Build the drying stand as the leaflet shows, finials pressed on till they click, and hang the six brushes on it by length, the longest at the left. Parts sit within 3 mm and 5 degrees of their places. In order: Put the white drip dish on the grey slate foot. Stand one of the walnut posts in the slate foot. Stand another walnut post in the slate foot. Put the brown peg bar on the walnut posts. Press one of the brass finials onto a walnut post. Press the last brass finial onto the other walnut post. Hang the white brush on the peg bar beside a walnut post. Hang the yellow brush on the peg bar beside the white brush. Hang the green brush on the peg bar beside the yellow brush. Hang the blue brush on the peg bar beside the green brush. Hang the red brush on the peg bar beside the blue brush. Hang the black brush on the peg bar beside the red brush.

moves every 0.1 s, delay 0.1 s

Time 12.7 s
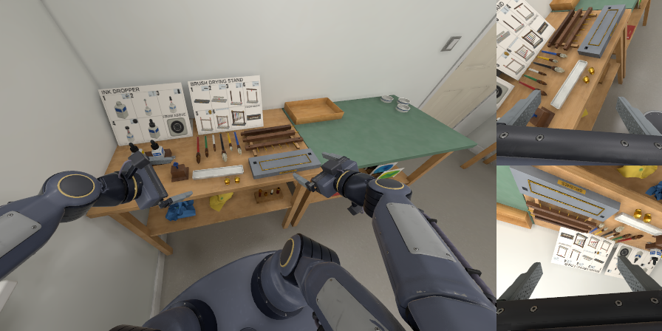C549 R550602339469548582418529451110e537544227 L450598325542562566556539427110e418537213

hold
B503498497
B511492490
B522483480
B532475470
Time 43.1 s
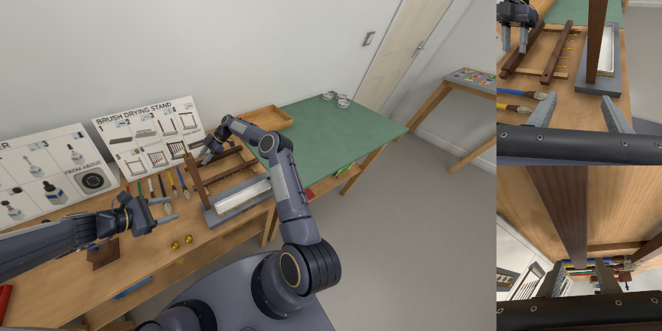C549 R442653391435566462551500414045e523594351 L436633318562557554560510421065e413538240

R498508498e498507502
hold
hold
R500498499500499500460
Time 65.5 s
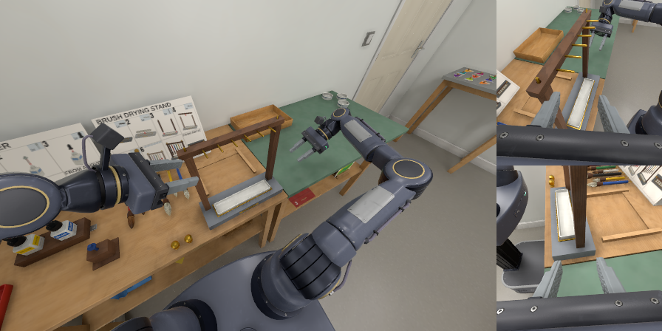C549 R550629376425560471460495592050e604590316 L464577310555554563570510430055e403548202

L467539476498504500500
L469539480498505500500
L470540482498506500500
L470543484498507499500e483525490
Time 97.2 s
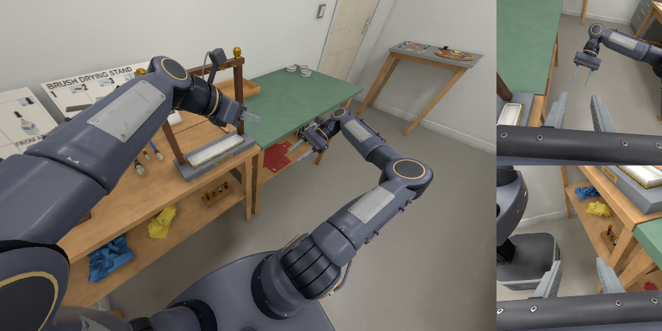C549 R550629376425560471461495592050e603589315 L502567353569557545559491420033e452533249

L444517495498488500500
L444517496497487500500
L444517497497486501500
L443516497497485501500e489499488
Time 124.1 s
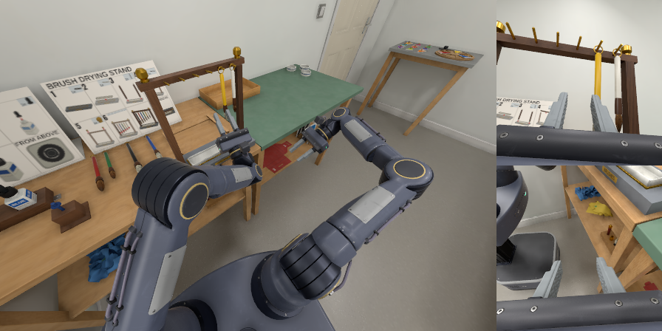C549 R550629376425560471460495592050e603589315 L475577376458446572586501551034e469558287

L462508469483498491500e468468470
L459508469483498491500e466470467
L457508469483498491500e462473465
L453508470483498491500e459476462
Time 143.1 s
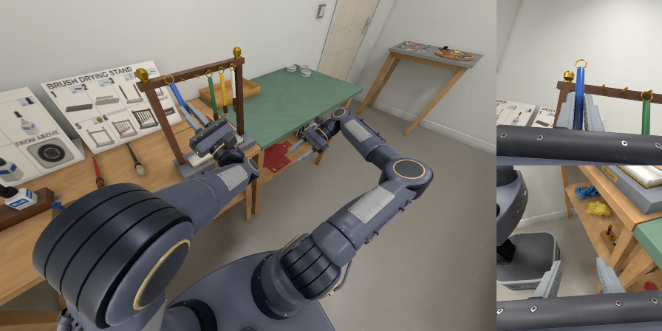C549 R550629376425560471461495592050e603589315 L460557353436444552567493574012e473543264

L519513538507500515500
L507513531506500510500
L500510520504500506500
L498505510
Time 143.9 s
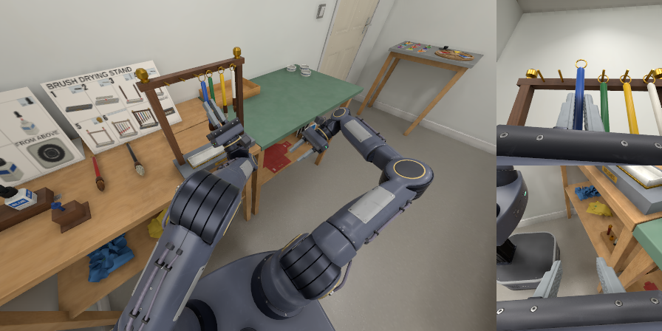C549 R550629376425560471461495592050e603589315 L469563371451425544567500574012e483561282

L490501507e499505506
L489501510e499506507
L490501510500501500500
L490502509
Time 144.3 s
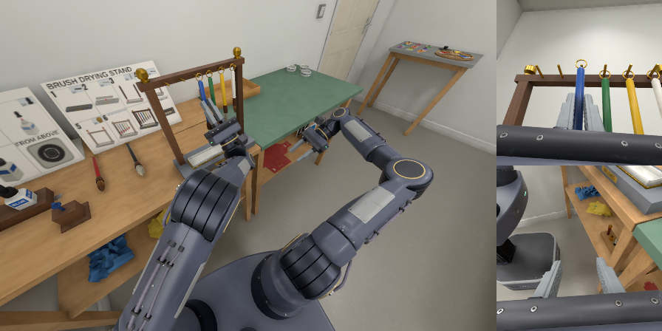C549 R550629376425560471461495592050e603589315 L466564374451425544567500574012e483563284

L492502507
L495502504
L498503501
hold
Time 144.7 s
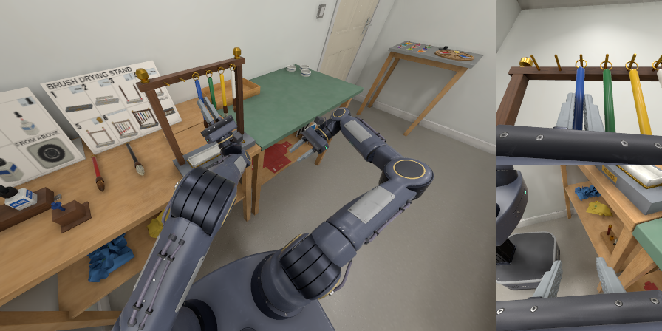C549 R550629376425560471461495592050e604589315 L463565377451425545568500574012e481565287

hold
hold
L499499498500500500516
hold
hold
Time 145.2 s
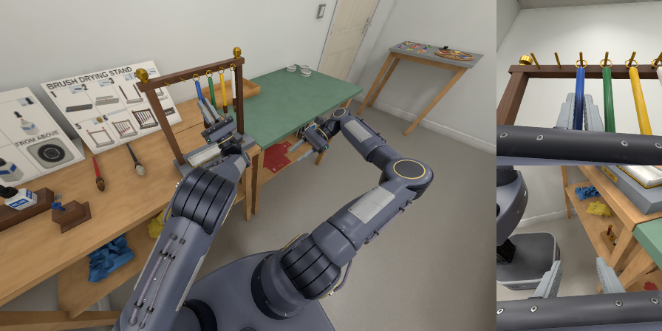C549 R550629376425560471461495592050e603589315 L463566377451425545568500574012e481565287

hold
hold
hold
hold
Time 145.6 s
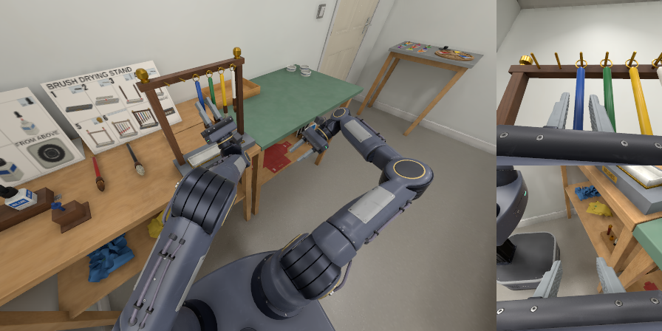C549 R550629376425560471461495592050e603589315 L463566377451425545568500574028e481565287

hold
L505507494
L509514489500500500505
L508513484498500499500
L503508481494499497500
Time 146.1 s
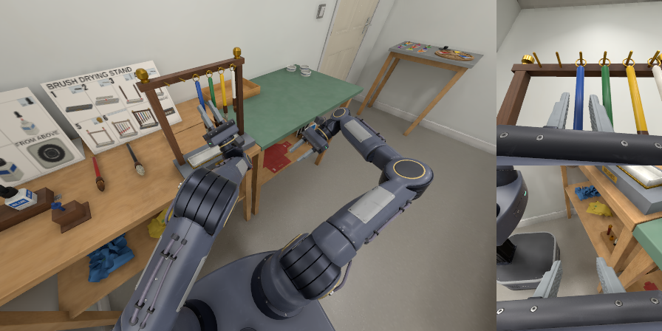C549 R550629376425560471461495592050e604589315 L465569375451425545568500573028e482566287

L494500476490499494500
L487495473487499491500
L481493472485499489500e481462464
L478494474484499489500e476464463
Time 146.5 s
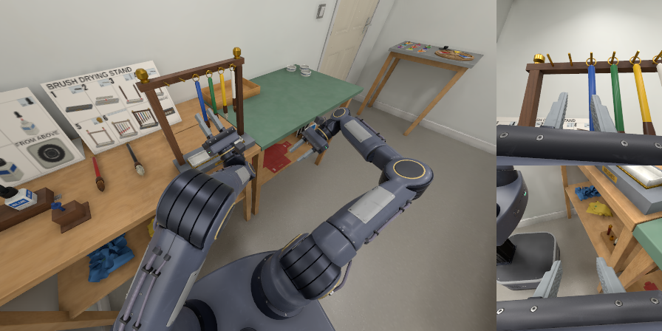C549 R550629376425560471460495592050e603589315 L464570368447433552567504574033e480556278

L475496476484500489500e470467465
L472497478484500489500e465470466
L470498480485499488500e463475467
L468500482485499488500e462479468
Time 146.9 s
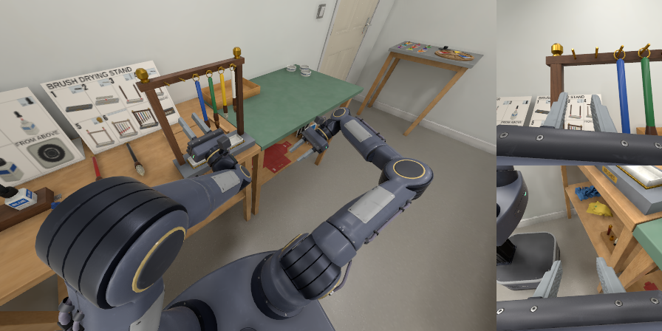C549 R550629376425560471460495592050e603589315 L453568357437460567569512572033e467541262

L465502483485500488500
L462505485485500488500
L460508488486500487500
L456510490486499487500
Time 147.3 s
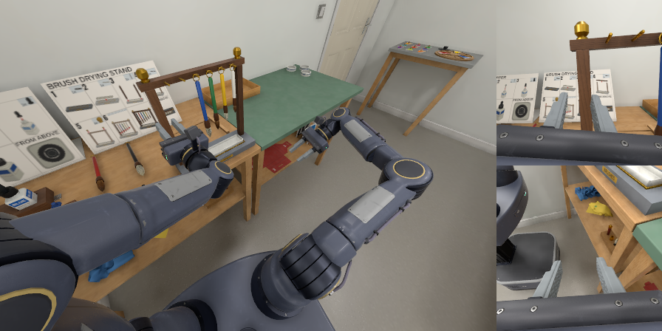C549 R550629376425560471460495592050e604590315 L439570350432486572571515569033e450533249

L453513492486499487500
L451516494487500486500
L449519497488500486500
L449521500489500487500
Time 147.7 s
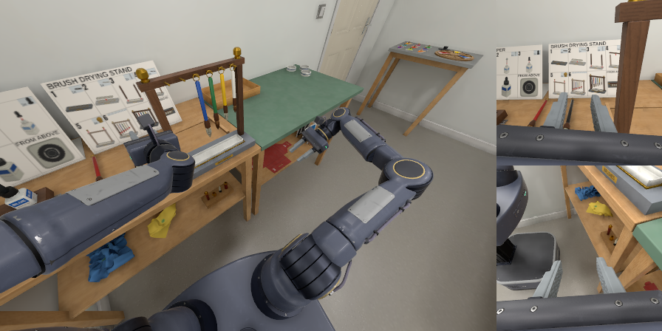C549 R550629376425560471461495592050e604590315 L420575347432515572573515566033e435532239

L450523503490500488500
L451523504491500489500
L449525506492500489500
L451526507493500489500
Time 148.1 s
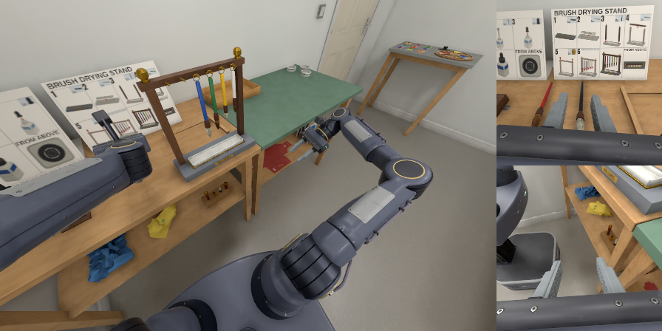C549 R550629376425560471461495592050e604590315 L399585349436537568576512564033e428533237

L452527509494500490500
L453527510495500491500
L454527510495500492500
L453528511495499492500
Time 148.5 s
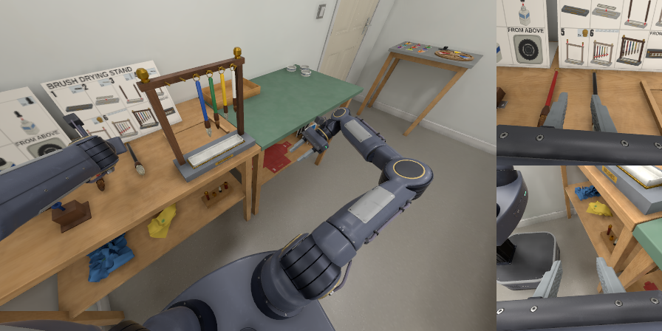C549 R550629376425560471461495592050e604590315 L378597353443552564577507564033e424535245

L455528511496499493500
L454528511496500493500
L455528511497500494500
L457527509497500494500
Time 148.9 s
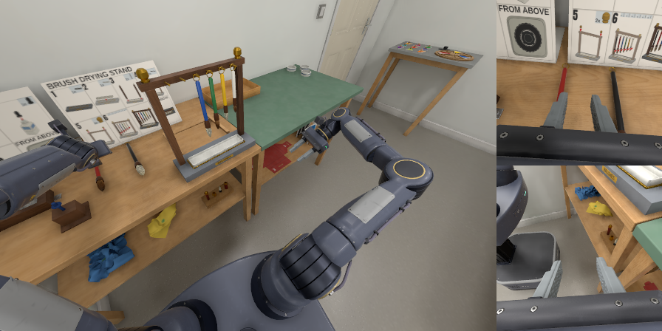C549 R550629376425560471461495592050e604590315 L359608359449562559577503564033e415541257

L467521506497500496500
L476513503498500497500
L489506501
L496502499
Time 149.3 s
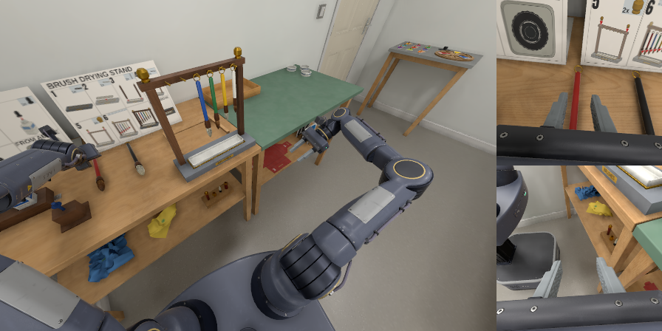C549 R550629376425560471461495592050e604590315 L345617362453568557577500564033e403549263

hold
hold
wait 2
L500500500
hold
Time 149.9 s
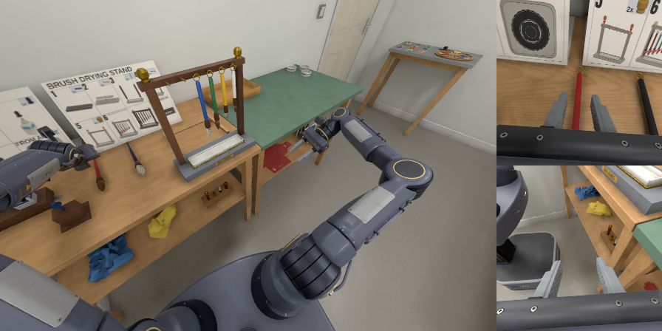C549 R550629376425560471461495592050e604590315 L344618362453568556577500564033e402550263

hold
hold
L497508501500501500500
L495517503
L493522505
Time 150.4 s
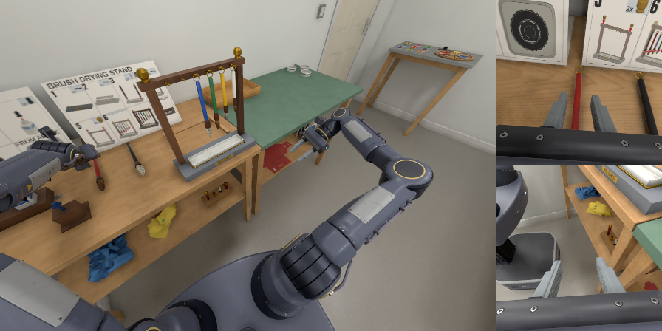C549 R550629376425560471461495592050e604590315 L343619363453568557577500564033e402551264

L494520505
R500499499 L494518504
L496514503
L497509502
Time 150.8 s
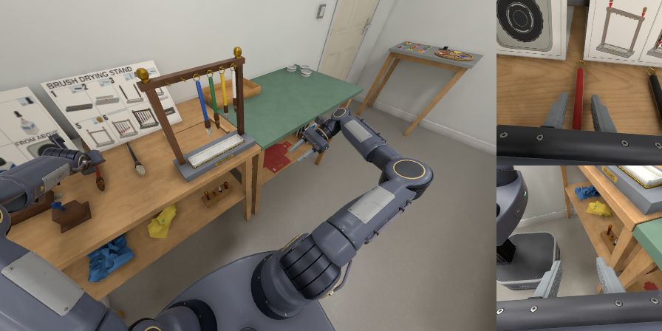C549 R550629376425560471461495592050e604590315 L341628365453568557577500563033e400555268

hold
hold
L501499499500501500467
hold
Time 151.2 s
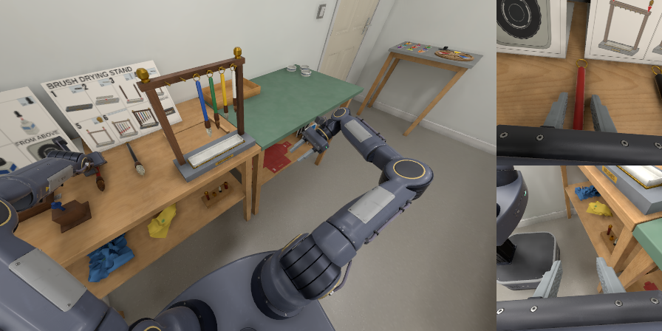C549 R550629376425560471461495592050e604590315 L340631366453568557578500563033e399556270

L500500499
hold
L499500499
hold
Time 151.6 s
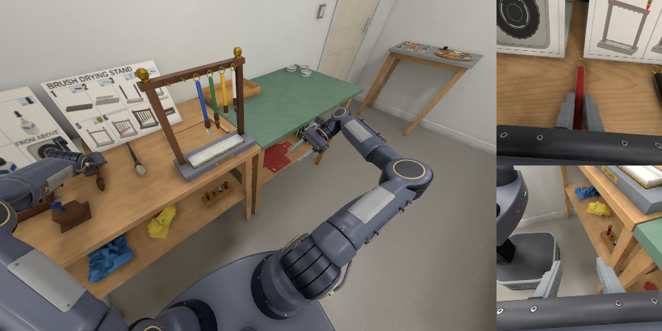C549 R550629376425560471461495592050e604590315 L340631366454568557578500563013e399556270

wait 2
L500488499
L501476498502499501500e508491495
L507462493503497503500
L515455488504495505500
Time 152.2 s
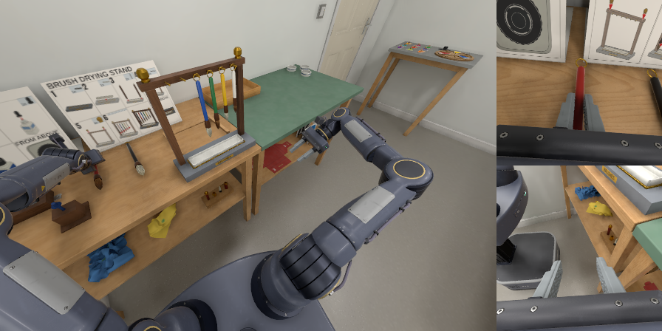C549 R551629376425560471461495592050e604590315 L340626366453567557578500563013e400554268

L521451483504493506500
L526454480504492506500
L530457479504492506500
L533461480505492506500
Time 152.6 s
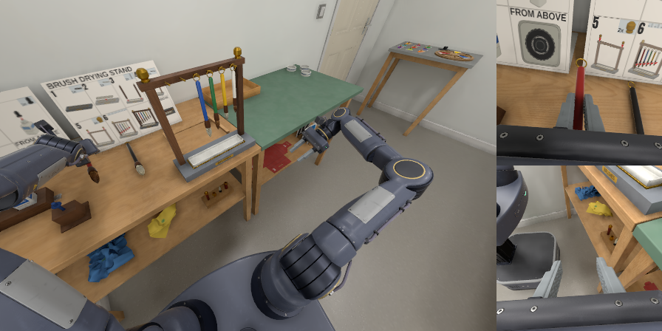C549 R550629376425560471460495592050e604590315 L349607360443560557572502570013e414543261

L536462480506493507500
L537465481506494507500
L541465482507495508500
L542467483508496508500
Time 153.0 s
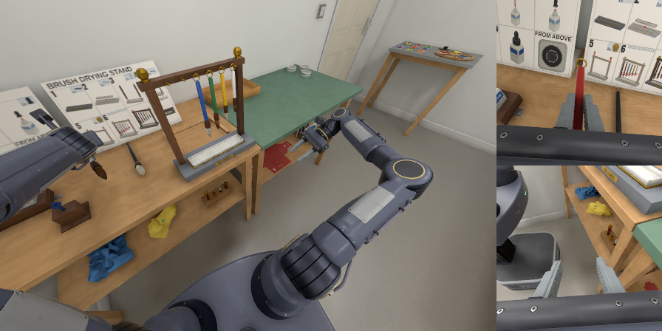C549 R550629376425560471460495592050e604590315 L363591352433549555565502576013e427535250

L544469485509498509500
L544471486510499510500
L548471487511499511500e508497482
L549472489512500511500
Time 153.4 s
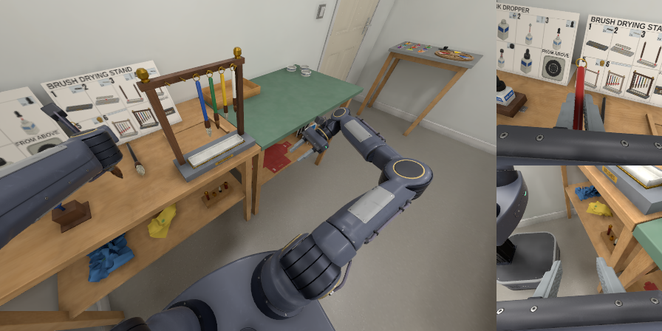C549 R550629376425560471460495592050e604590315 L382578346426533558562500579013e430532238

L551474491513501511500
L550476492513502512500
L550478495514504513500
L550480497514505513500
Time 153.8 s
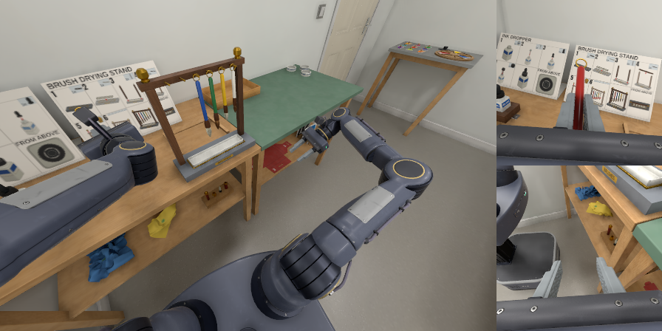C549 R550629376425560471460495592050e604590315 L402568342423510563563496578013e433532234

L548483499514505513500
L546486500514505512500e530499514
L544488502514506512500e533501516
L542490503513506513500
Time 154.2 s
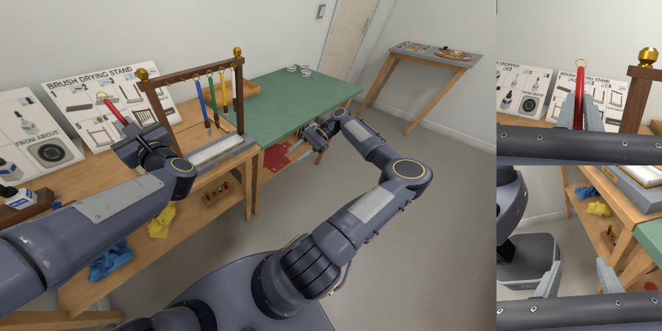C549 R550629376425560471461495592050e604590315 L423560341429483568570493571013e443531237

L540492505513506513500
L540494507513506512500
L538496510514507512500
L536498513514507513500
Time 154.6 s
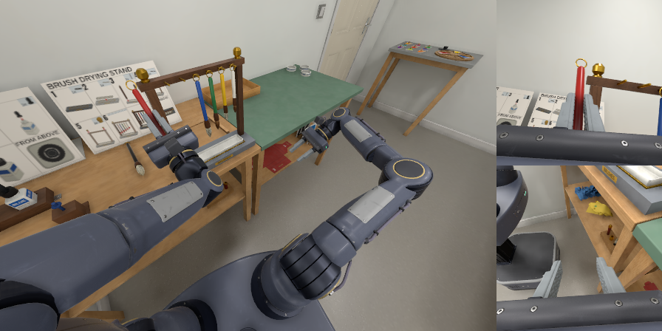C549 R550629376425560471461495592050e604590315 L440557344440458568577493564013e456533245

L533501517513507513500e538519533
L530505520512507512500e537524535
L526510527512506511500
L518514531510505509500
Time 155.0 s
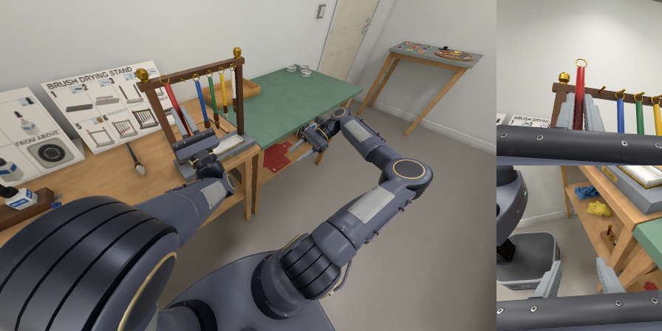C549 R550629376425560471461495592050e603590315 L455558351457435563584497554013e472541259

L508513528507504507500
L502510520504502504500
L499505510
hold
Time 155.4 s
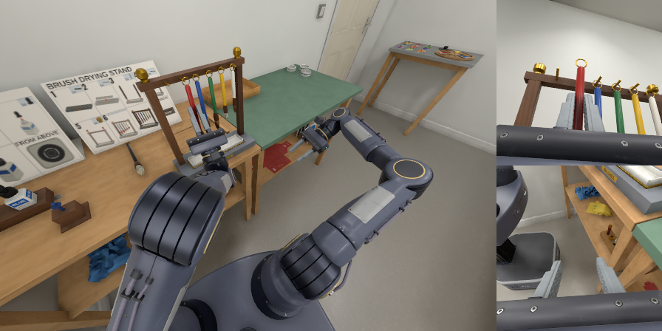C549 R550629376425560471461495592050e603589315 L460563363467425557587499549013e479552274

L499499499
hold
L498499500
L495500502500499501500
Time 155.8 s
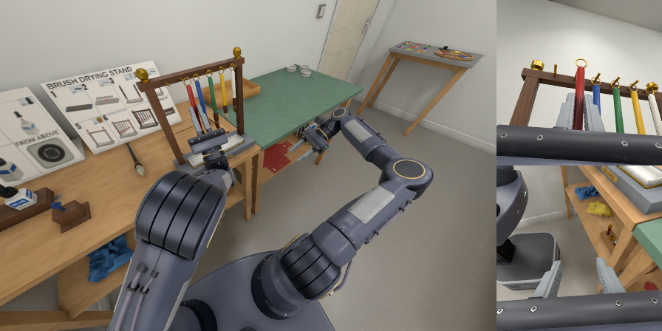C549 R550629376425560471461495592050e603589315 L460564364467425557587499549013e479552275

L491501506499498501500
L490502509
L490502509
L490502509
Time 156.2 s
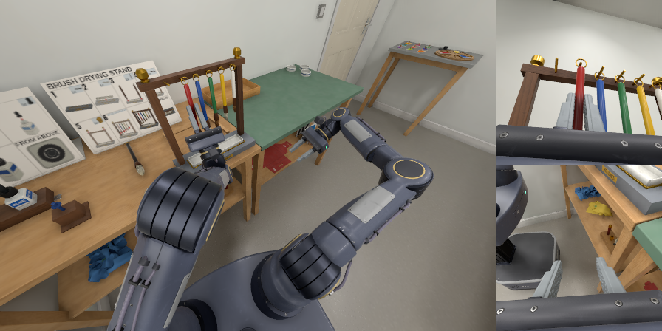C549 R550629376425560471461495592050e603589315 L457564367467425557586501551013e478553277

L492501507
L495502504
L498503500e504505503
L500503499
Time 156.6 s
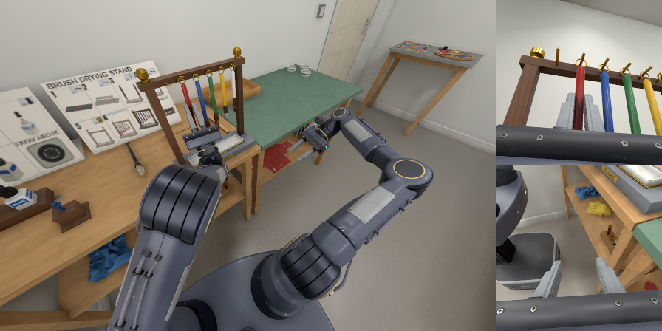C549 R550629376425560471461495592050e604589315 L454566370467425557586501551013e476555280

hold
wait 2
L499500498500500500515
hold
hold
